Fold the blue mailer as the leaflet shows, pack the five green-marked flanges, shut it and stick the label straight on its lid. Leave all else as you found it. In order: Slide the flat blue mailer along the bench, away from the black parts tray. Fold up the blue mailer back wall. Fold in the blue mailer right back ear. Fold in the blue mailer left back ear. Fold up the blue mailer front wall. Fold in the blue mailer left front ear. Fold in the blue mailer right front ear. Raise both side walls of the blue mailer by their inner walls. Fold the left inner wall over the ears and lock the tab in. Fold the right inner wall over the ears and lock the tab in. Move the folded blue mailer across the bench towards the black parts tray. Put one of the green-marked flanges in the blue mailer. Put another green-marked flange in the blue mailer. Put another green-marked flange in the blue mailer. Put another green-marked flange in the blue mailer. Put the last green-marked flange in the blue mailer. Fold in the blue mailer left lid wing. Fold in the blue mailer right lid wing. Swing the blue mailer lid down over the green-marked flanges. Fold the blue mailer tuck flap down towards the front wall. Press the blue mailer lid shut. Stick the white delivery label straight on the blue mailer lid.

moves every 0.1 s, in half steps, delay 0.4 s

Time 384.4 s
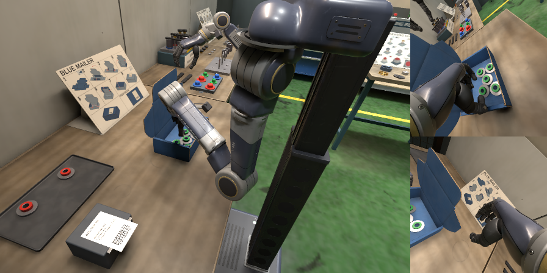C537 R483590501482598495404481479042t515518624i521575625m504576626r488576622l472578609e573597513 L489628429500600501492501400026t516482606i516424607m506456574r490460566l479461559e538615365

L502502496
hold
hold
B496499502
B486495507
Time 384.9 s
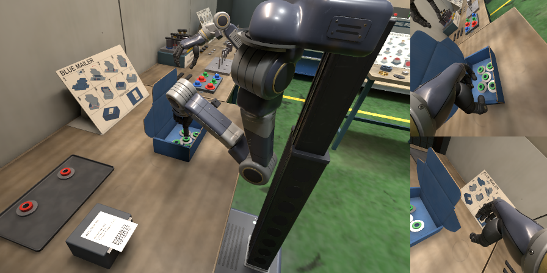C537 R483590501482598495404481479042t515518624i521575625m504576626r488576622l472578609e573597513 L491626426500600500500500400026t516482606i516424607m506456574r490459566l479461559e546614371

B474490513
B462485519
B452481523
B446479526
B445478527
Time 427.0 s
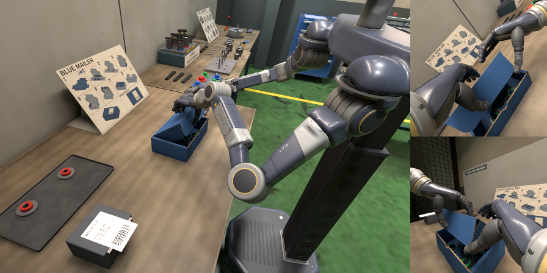C537 R497623469467552421418444497085t518490623i521591626m504590626r487591622l473592608e606598535 L491623447484597518564524427069t515494625i521410625m504409625r488409622l472407608e535607347

R510496505515478486500
R508494506518478487500 L503502500t500499500
R508494506518478487500 L503504497501500501500t500499500
R508494506515480486500 L503504497503500503500t500499500
R507498502510488493500 L503504497t500499500
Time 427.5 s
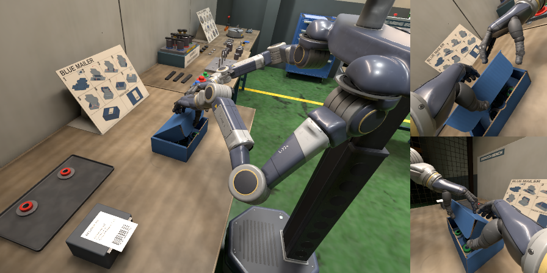C537 R500622470489564424414455475074t516501624i521591626m504590626r487591622l473592608e597582542 L491624446484597518564524427069t515494625i521410625m504409625r488409622l472407608e535608347

R504500499506494500500 L503502497503500503500t500499500
R504500499503498503500 Lt499500500
hold
R501500499
hold
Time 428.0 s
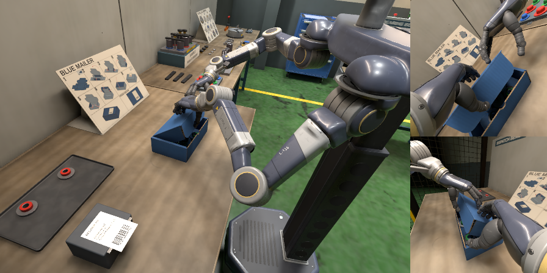C537 R502622472507573432416467457072t515503624i521591626m504590626r487591622l473592608e587566543 L492625446483597519563526427071t516495624i521410625m504409625r488409622l472407608e537609346

R503500497501500501500 L500502497
R507508496505496509500 L500506497504500502500
R512516495511492515500 L503508497508500506500
R512516495511494515500 L504508496508500509500t498498500e520516487
R510514496508494512500 L504508496508500509500t497497500
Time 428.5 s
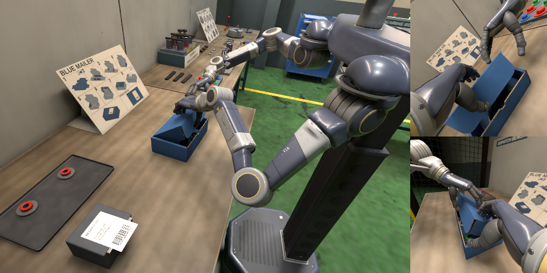C537 R503622472506574433417467456072t515503624i521591626m504590626r487591622l473592608e587566543 L492625446482596520563526427072t516497624i521410625m504409625r488409622l472407608e537610346

R509514495509494510500i500499500 L503508494510500507500t497496500
R509514495509496510500 L504508496508502506500t497495500
R509514495508496509500i500498500 L506506495507502507500t497494501
R509514495508494509500m501498500 L507506493508500509500
R509516495511494509500 L509506495508500506500t497493501
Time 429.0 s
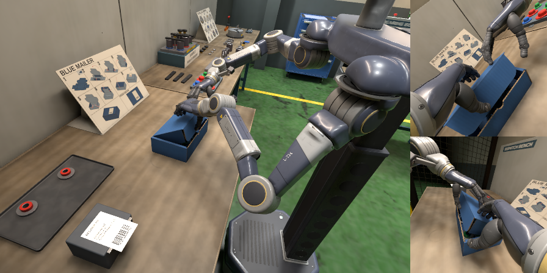C537 R505626472500580440424461448074t515503624i521591625m504592625r487591622l473592608e590569543 L492627446477594527562535430075t516500624i521410625m504409625r488409622l472407608e544615343

R509516495511496509500m501497500 L509506495507500505500t497493500
R509518498511496512500i499498500 L507504496
R509520498512494513500 L506498497
R509518498512494513500 L510486493
R507518496511496512500i500498500m500496500 L518474487
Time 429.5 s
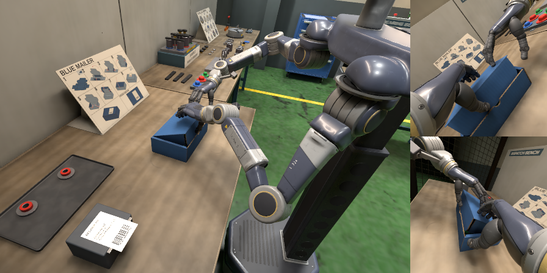C537 R506630472494584446429458443073t515503624i521591625m504591625r487591622l473592608e591571543 L494629445472591532560542432073t515498625i521410625m504409625r488409622l472407608e550619342

R507522496516496515500 L521464475
R507526499520494519500 L520456465t501502500
R507528499520494522500i500501500 L510454455t502504500
R504528499518496522500 L501458450
R503522497512498519500 L496466457e496476466
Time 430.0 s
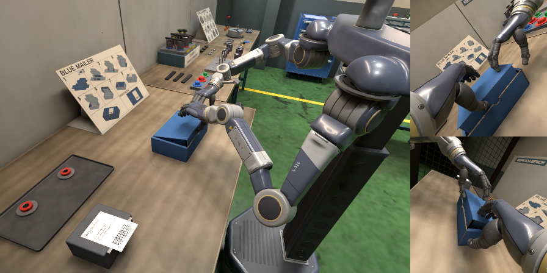C537 R507635472484589456438457435072t515503624i521589625m504590625r487591622l473592608e594574543 L497625442471590533559544432068t513492625i521410625m504409625r488409622l472407608e553620339

R503518497508500512500 L496476469e494480473
R501516499504500504500i501500500m500497501 L498488483
R500514497 L497496494
Ri501498500m500495501
hold
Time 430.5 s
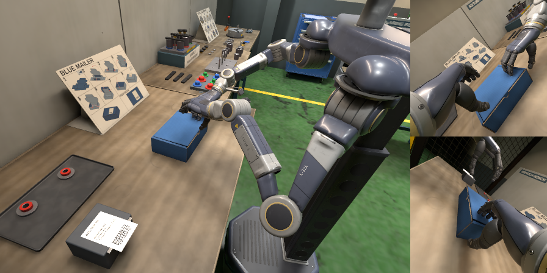C537 R507640472469589467448455428073t515503624i520591625m504591624r487591622l473592608e597579543 L498615432471590533559544432071t515496625i521410625m504409625r488409622l472407608e554616332

Ri501497501m500495502
hold
Rm500495502
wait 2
Ri500497500m500494501 L497500497
Rm500494502
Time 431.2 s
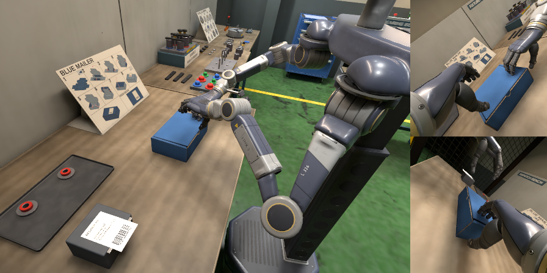C537 R507640472467588467449453428073t515503624i521591625m504591625r487591622l473592608e599581542 L498614431471590533559544432071t515496625i521410625m504409625r488409622l472407608e553615331

L500498497
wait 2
Lt500501500i500499500
Lt500505500i501495500m501498500r500507499l500502501
Lt500510500i502493501m501492501r500529490l503520503
Lt501513499i503488499m502487500r502548467l506545491
Lt501511498i502493499m502487499r503540452l507551465
Li501493498r502519458l504530451
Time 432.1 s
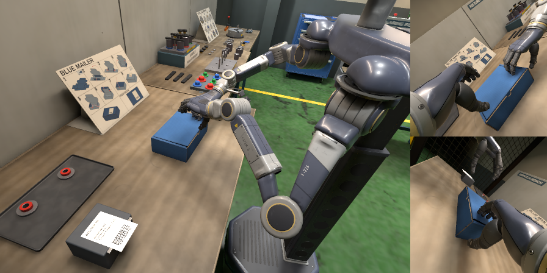C537 R507640472466588466449453428072t515503624i521590625m504591625r487591622l473592608e599581542 L497614431471590533559544432072t515496625i521409626m504409625r488409622l472407608e553615331

Lt500503499l500508464
Lm500499500r500500493l499498484
Li500499500r500500498l500499496
Lr500500498
Ri501497501 Ll501500499
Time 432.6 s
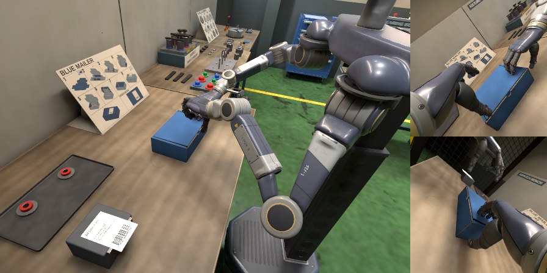C537 R507640472466588466449453428072t515503624i521590625m504591625r487591622l473592608e600582542 L497614431471590533559544432096t515511623i524397625m506395625r490460575l479463576e553615331

Rm500495501
R500514497t500506500i500494500m500493500r500496500l500495501 L499500493t500488501i500510501m500508500
R501512499i500497500m500495500 L497502476501498501500t500483501i500515501m500513500
R501508499t500506500i500497500r500496500l500494501 L493504452501494501500t500484501i500514500m500513500
R503504500t499505500i500495500m500495500r500495500l500495500 L489506423503488503500t500486500i500512500m500513500
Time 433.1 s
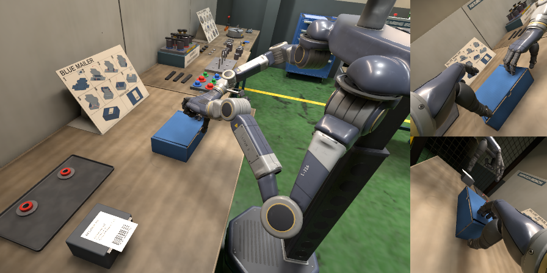C537 R507640472466588466449453428072t515503624i521590626m504591625r487591622l473592608e599582542 L497614431471590533559544432096t515512623i524394624m506394625r490460566l479461560e553615331

R501496501t499505500i500495500l500495500 L484508400501484504500t500487500i500513500m500512500e577504454
R501488504504500496500t500505500r500495500l500496500 L482508386501484504500t500488500i500513500m500512500e581494449
R500482506504498496500t500504500i500495500m500495500r500495500l499496500 L482508383503484503500t500489500i500512500m500512500e583488451
R494476505504496496500t500504500i500495500m500495500r500495500l499496500 L482508383503482503500t500491500i500511500m500512500e580482457
R488474508506494495500t500503500i500495500m500495500r500495500l500496500 L482508380501482504500t500493500i500505500m500511500
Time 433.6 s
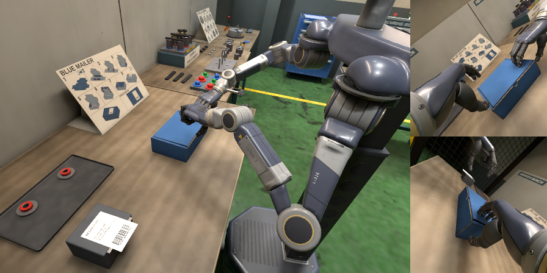C537 R507640472467589467449454427064t515511624i521589625m504590625r487585622l473584609e599581542 L495616418467589532563546437064t515491624i524413625m506411625r490460566l479461560e562617326

R484476512507492493500t500503500i500495500m500495500r500495500l500496500 L481510379501482504500t500498500i500504500m500505500
R477476513509490492500t500503500i500495500m500495500r500495500l500495500 L479510380503482503500t500498500i500502500m500503500
R471476516510488491500t500503500i500495500m500495500r500494500l500496500 L479510380503482503500t500498500i500503500
R467478517513486488500t500503500i500495500m500495500r500494500l500495500 L481510382503482503500t499500500i500501500
R465478518516486488500t500504500i500495500m500495500r500494500l500495500 L481510382501482504500t500497500i500502500m500502500
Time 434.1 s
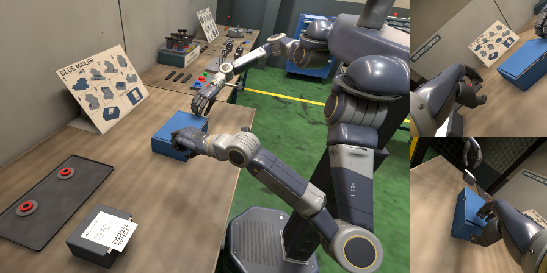C537 R505635475472591470450460423050t515516624i521581625m504581625r487577622l473577609e595572544 L489618385459587528570550449032t515477624i524430625m506430625r490460566l479461560e584613313

R465478516515486489500i500495500m500495500r500494500l500495500 L481508382503482506500t500499500i500499500m500501500
R470480514512486489500t500504500i500495500m500495500r500494500l500495500 L481508382503484506500i500499500
R474484513510488491500t500504500i500495500m500495500r500494500l500495500 L481508385501484504500i500499500e510500502
R478488512510490493500t500504500i500495500m500495500r500494500l500495500 L482508392503484503500e501502501
R484490509509492495500t500504500i500495500m500495500r500494500l500495500 L485508407503484503500e497506503
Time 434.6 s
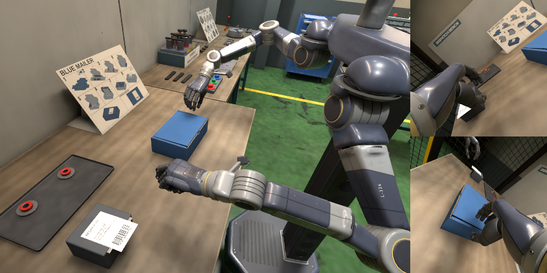C537 R497629480485597479457474414037t515521624i521573625m504573625r487568622l473570609e581559541 L483621352452585523576553463027t515475624i524433625m506432625r490460566l479461560e599606308

R490492507504496496500t500504500i500495500m500495500r500494500l500495500 L491506435501488501500e496506504
R496496504503498497500t500504500i500495500m500495500r500494500l500494500 L496502460e494502503
R500498503t500504500i500495500m500495500r500494500l500494500 L499500484499498501500e497500500
Rt500505500i500494500m500495500r500495499l500494500
Rt500505500i500494500m500495500 L503498500
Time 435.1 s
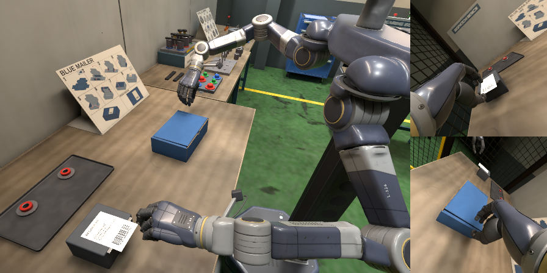C537 R490625483494599486464485408024t515527624i521565625m504565625r487559622l473562609e569553536 L478623323446582517579557476027t515474624i524432625m506432625r490460566l479461560e602607309

Rt500505500i500494500m500495500
Rt500505500i500494500m500495500
Rt500505500i500494500m500495500
R503500503t500505500m500495500 L504498502
Rt500505500
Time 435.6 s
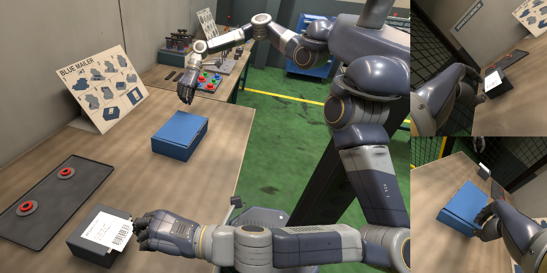C537 R490625483495599487464486408009t515533624i521557626m504558625r487551621l473554609e568552535 L477623320445582516579557477027t515474624i524432625m506432625r490460566l479461560e601607309

Rt500503500i500498499m500499500
Rt501511496i499494497m500497498
Rt501515494i499491496m500496498
Rt501507497i500495498m500498499 L501500501
Rt501502499i500497499m500499500 L501506501503500506500
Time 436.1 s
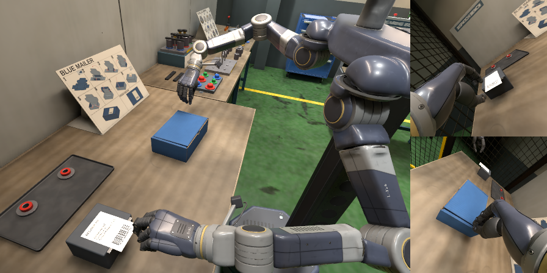C537 R490625483495599487464486408000t515540625i521551626m504551625r487551621l473553609e568552535 L477623320445582516579557477027t515474624i524432625m506432625r490460566l479461560e602607309

Ri500497499 L501516504505500514500
Rt500502499 L501528507506500524500
L500538508509502533500
L494542508510502534500
L488544511509502530500e465556589
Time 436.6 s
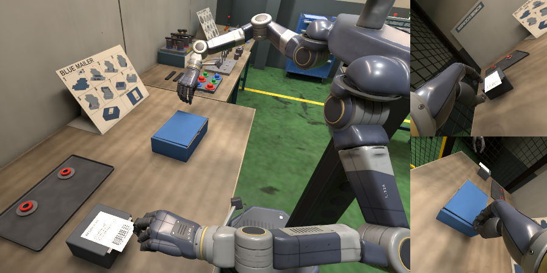C537 R490625483495599487464486408000t515542624i521551626m504549625r487551621l473553609e568552535 L477624320443580517577560478027t515474624i524432625m506432625r490460566l479461560e602609310

L480540513505502520500e459534559
Rt501504499 L467532514504500510500e461516525
L461518514e465502500
L463510513
L466502510
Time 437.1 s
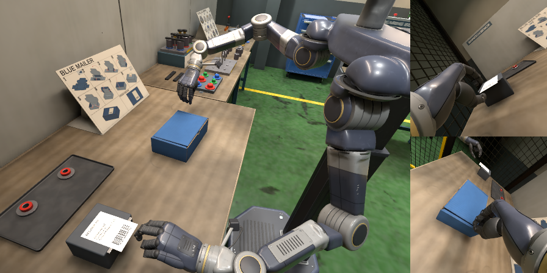C537 R490625483495599487464486408000t515541624i521551625m504549625r487551621l473553609e568552535 L474634323423560524557580483027t515474624i524432625m506432625r490460566l479461560e598627334

L466500510
L473498509499500501500
L480498508
L490500504
hold
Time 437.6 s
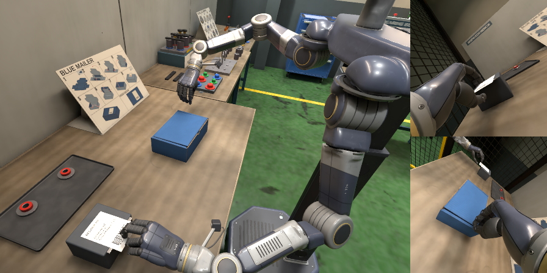C537 R490625483495599487464486408000t515541624i521551626m504549625r487551621l473553609e568552535 L462638327422558525555582483027t515474624i524432625m506432625r490460566l479461560e587628335

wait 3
Lt500495500i500505500m500505500
hold
Li500505500m500505500
Lt500496500i500505500m500505500
Rt500503499 Lt500496500i500505500m500505500
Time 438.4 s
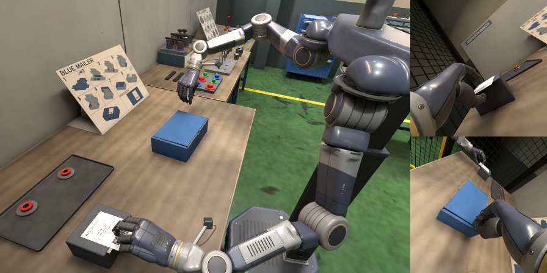C537 R490625483495599487464486408000t515541624i521551626m504549625r487551621l473553609e568552535 L459638328422557524555582483027t515474624i524432625m506432625r490460566l479461560e585628334

Lt500496500i500505500m500505500
Lt500496500i500505500m500505500
Rt501504499 Lt500496500i500505500m500505500
Lt500496500i500506500m500505500
Lt500495500i500506500m500501500
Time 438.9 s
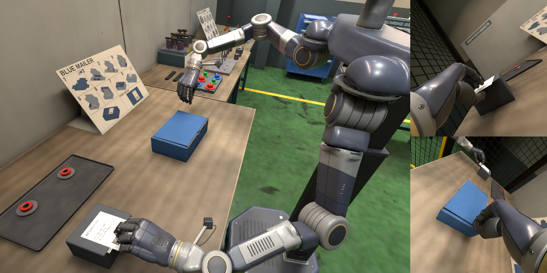C537 R490625483495599487464486408000t515541624i521551626m504549625r487551621l473553609e568552535 L459638328422557524555582483013t515468624i524440626m506440625r490460566l479461560e585628334

Lt500498499i500502499m500502499
Lt501489496i498506497m500506497r500500499l500499499
Rt500503499 Lt502479491i497511494m499511494r500500497l500500498
Lt503470486i496516492m499516491l501500497
Lt503474488i496516493r500500497l501500497
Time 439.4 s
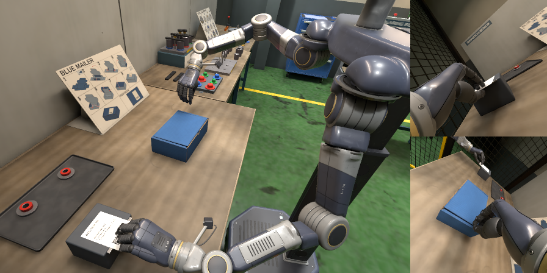C537 R490625483495599487464486408000t515541624i521551626m504549625r487551621l473553609e568552535 L460638328422557524554582483003t515464625i525446627m506445626r490460566l479461560e585628334

Lr500500497
Lm504516491r500500497l501499497
Lr500500497
Li495516492r500500497l500500498
Lm498515492r500499497l500500498
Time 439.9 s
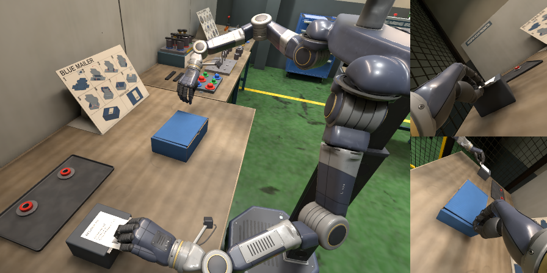C537 R490625484495599487464486408000t515541624i521551626m504549625r487551621l473553609e568552535 L459637328421557524554583483000t515459623i525447625m500446625r490460563l479461557e585628334

hold
Lt503476488i502514494m498513493r500499498l500499498
L501506499i502515493m498514492r500499499
L503504500
L506498500t502476488i500514494m496515492r499499499l500499499
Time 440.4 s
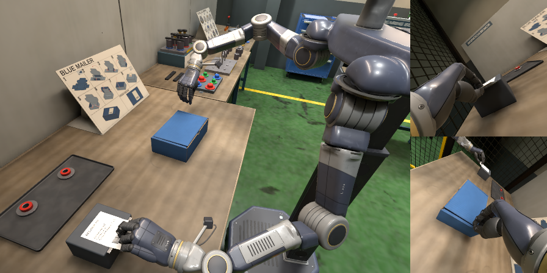C537 R490625484495599487464486408000t515541624i521551626m504549625r487551621l473553609e568552535 L459637328421556524554583483000t515459623i518448624m508447625r490460559l479460553e585628334

L509490498t503475487m497513493r499499499
L512476495
L516462494r500499499
L520450495t502476488i498514493m496511494e516490479
L517442495
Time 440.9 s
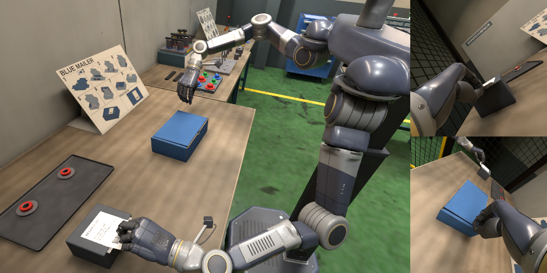C537 R490625484495599487464486408000t515541624i521551626m504549625r487551621l473553609e568552535 L459637328421557525554582483000t514459623i518448624m507447624r490459557l478459551e585628334

L514434495
L513426499
L514426503e513478464
L516432515
L517446533t504477489i503516493m502511494
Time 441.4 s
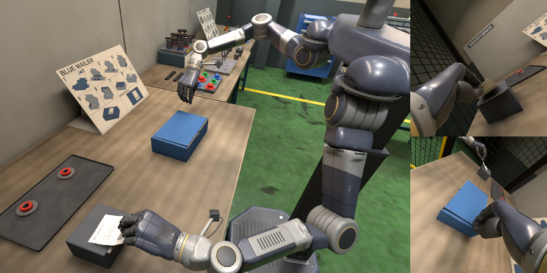C537 R490625483495599487464486408000t515541624i521551626m504549625r487551621l473553609e568552535 L463626327422557524555582483000t514458622i517448625m504449624r490457556l478459551e589626330

R503498500 L516462553
L517480571500502500500e516496496
L518492584e517498501
L519496589499502501500e513500502
L520498590t503478490e510500502
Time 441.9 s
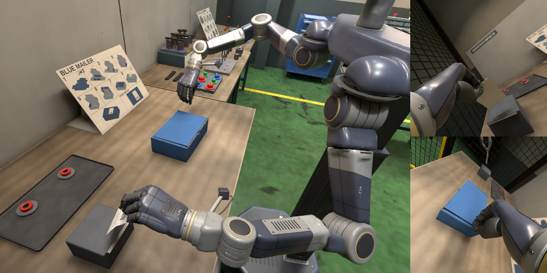C537 R490625483495599487464486408000t515541624i521551626m504549625r487551621l473553609e568552535 L466608330422557524555582483000t514458622i517447625m503450623r490457556l478459551e593622323

L520500590500502500500e502512517
L519498591e496536555
L519498591500502500500e494550590
L518500590
L519500589
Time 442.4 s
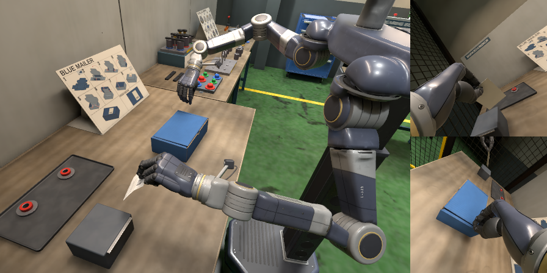C537 R490625483495599487464486408000t515541624i521551626m504549625r487551621l473553609e568552535 L471606353422557525554582482000t514458622i517447625m503450623r490457556l478459551e597621323

L521500587497502500500e501524581
L521498587e500510544
L521498587500502500500e499504523
L521498587e495504521
L521500587500502500500t502478490m502511493e493504525
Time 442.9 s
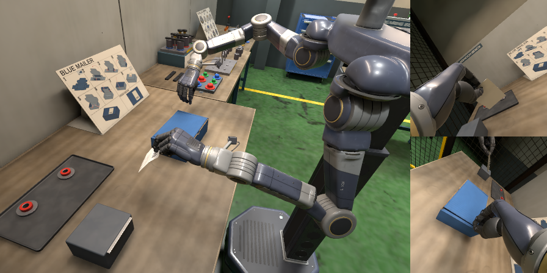C537 R490625484495599487464486408000t515541624i521551626m504549625r487551621l473553609e568552535 L475606378422557526554582481000t513458623i517448625m503450623r490457556l478459551e597632347

L519500589e490504531
L519500589499502501500e489504535
L522500589m500510494
L521498587500502500500e498504559
L521498587500502500500e509498581
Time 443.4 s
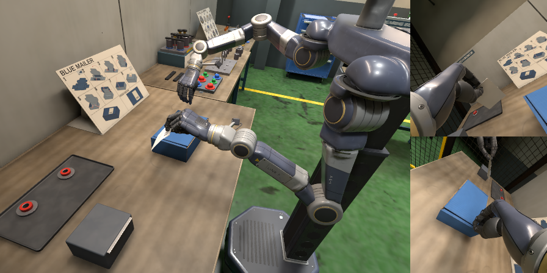C537 R490625483495599487464486408000t515541624i521551626m504549625r487551621l473553609e568552535 L480605403423557527554582480000t513458623i517448625m503450623r490457556l478459551e596634356

L521502587t502478490i503516492m503512492e522492589
L518502584e525486586
L514504577499502501500
L507510564t500478490i501517492m500509495
L501516548
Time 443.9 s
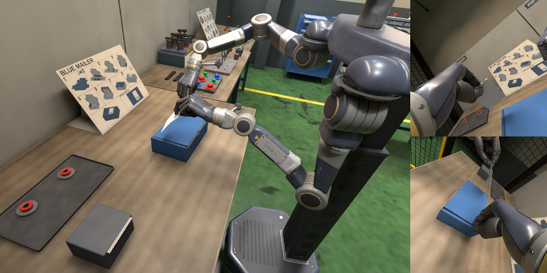C537 R490625484495599487464486408000t515541624i521551626m504549625r487551621l473553609e568552535 L484605428423557528553582479000t513458623i517448625m502451623r490457556l478459551e596635371

L495518530
L492518515m502512492
L493516504
L496510498
L500504497
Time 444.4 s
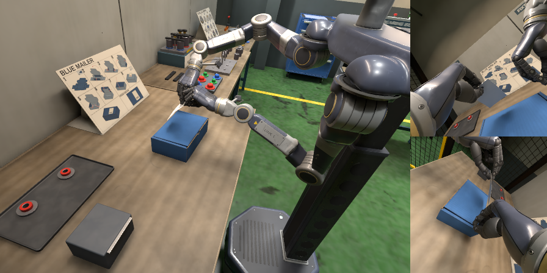C537 R490625484495599487464486408000t515541624i521551626m504549625r487551621l473553609e568552535 L487607447423557528553582477000t514459623i520448625m503450624r490457556l478459551e602630390

hold
Lt500478490i499518491m501511493
hold
Lt499478490m500510494
Li496519489m498506497
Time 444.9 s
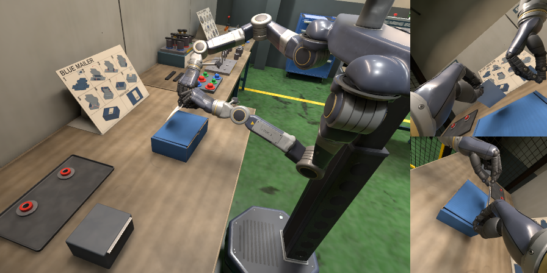C537 R490625484495599487464486408000t515541624i521551626m504549625r487551621l473553609e568552535 L485611450423557528553582477000t514459623i520448625m504450623r490457556l478459551e603629394

L500498494
Lt501477489i496517490m500512493
Li497516491m499512493
Lt502477490i497515492m498510495
hold
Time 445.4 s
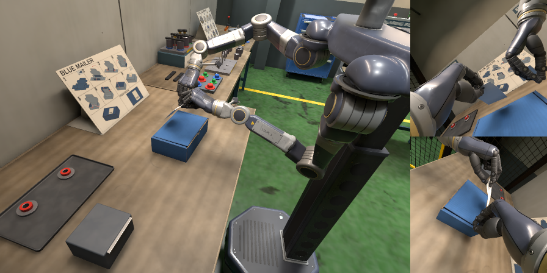C537 R490625484495599487464486408000t515541624i521551626m504549625r487551621l473553609e568552535 L485611450423557528553582477000t514460623i523451624m505449624r490457556l478459551e603629394

Lt505477490m501515491
L503500497501498499500
L503502497506494497500t506476489m500513492
L501504499510490496500m498510494
L503506500513486496500t506475489m499512493
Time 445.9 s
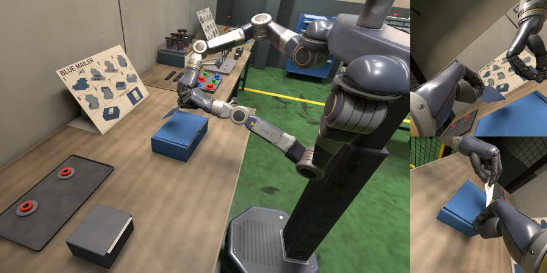C537 R490625484495599487464486408000t515541624i521551626m504549625r487551621l473553609e568552535 L485611450423557528553582477000t511460623i523453623m504448625r490457556l478459551e602629393

L503508500514486495500t508475489m502515490
L506512503513488493500
L504512502510488496500
L506506500509490498500m500512493e509412565
L504502499506494497500m499511494
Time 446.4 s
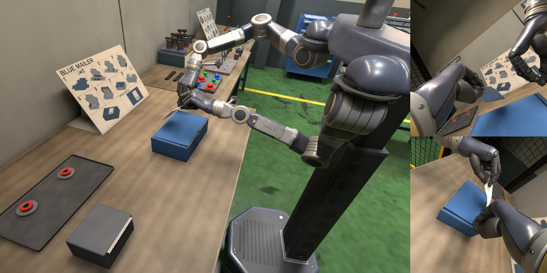C537 R490625484495599487464486408000t515541624i521551626m504549625r487551621l473553609e568552535 L484612449422557526556582487000t511460623i523453623m503449624r490457556l478459551e610621405

hold
Lt508475488m500513492
Lt509474488m502516489
Lm501515490
Lm499510494
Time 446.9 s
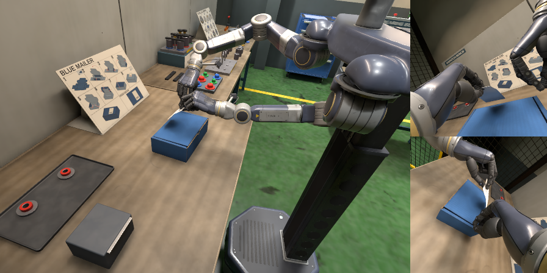C537 R490625484495599487464486408000t515541624i521551626m504549625r487551621l473553609e568552535 L486615451422558524560580499000t512461623i523453623m505449624r490457556l478459551e617598426

Lt508474488m498508495e498520489
Le498532480
Le497530481
Lt509475488m499512493
Le496516487
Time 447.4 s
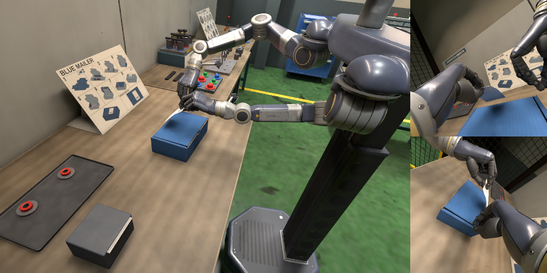C537 R490625484495599487464486408000t515541624i521551626m504549625r487551621l473553609e568552535 L485615450422558524560580500000t513461623i523453623m507449623r490457556l478459551e617599425

Lm499511494
Lt509475489m497507497e496514490
hold
Le496512493
Lt510475488m498511493
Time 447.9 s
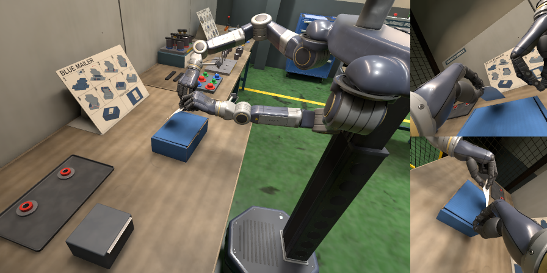C537 R490625484495599487464486408000t515541624i521551626m504549625r487551621l473553609e568552535 L485614450422558524560580500000t513460623i523453623m509449623r490457556l478459551e616604421

Lm498512492e496510493
hold
Le496510493
hold
Lt511474488m499513493e496510493
